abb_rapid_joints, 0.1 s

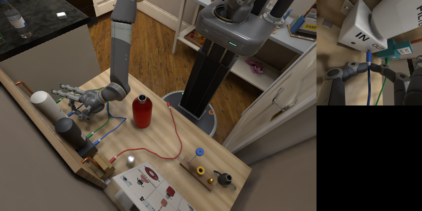R joints 47 85 32 87 37 -63 9, 723 -347 56, 62 -57 -54, -2 -70 71, 4, tips 0 -15 158, 30 124 157, 0 12 160, -30 125 157. Torso joints 948. Camera 816 195 792, -46 -29 -84, -63 77 8
MoveAbsJ [46.6,85.4,32.0,86.9,36.9,-63.3,9.4], vmax, fine, tool0;
g_MoveTo 3.6;
Set_thumb [0.0,-15.3,158.3];
Set_index [30.3,124.3,157.2];
Set_middle [0.0,11.5,160.5];
Set_ring [-30.3,124.6,157.0];
Set_torso [947.6];

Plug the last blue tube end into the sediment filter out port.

MoveAbsJ [46.3,85.5,32.0,86.5,37.2,-63.1,9.2], vmax, fine, tool0;
g_MoveTo 0.0;
Set_thumb [0.0,-16.7,157.9];
Set_index [30.3,123.7,157.5];
Set_middle [0.0,6.0,160.0];
Set_ring [-30.3,124.3,157.0];
